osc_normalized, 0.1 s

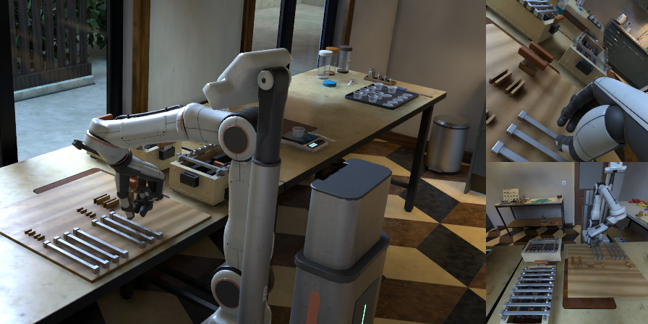R 495 -115 63, -1 0 -100, -2 -100 0, 14, tips 21 49 177, 34 84 177, 9 85 178, -14 57 94, -30 55 84. Base. Camera -575 1061 867, 49 -79 -38, -83 -55 8

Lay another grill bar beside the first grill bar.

[-0.005, -0.004, -0.055, 0.000, 0.000, 0.000, 0.80, 0.000, 0.000, 0.000, 0.000, 0.000, 0.000, 0.000, 0.000, 0.000, 0.000, 0.000, 0.000, 0.000, 0.000, 0.000, 0.000, 0.000, 0.000]
